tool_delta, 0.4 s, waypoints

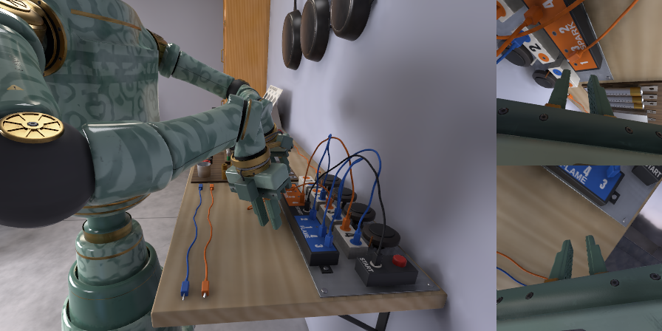R 50 285 469, 29 95 9, 76 -17 -62, 21. L 107 289 762, 41 86 31, -81 18 57, 27. Base. Camera 1214, 1 34 94, 100 -3 0

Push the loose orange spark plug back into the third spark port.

R500500500500500500500 L505493519516473539500 B500500500
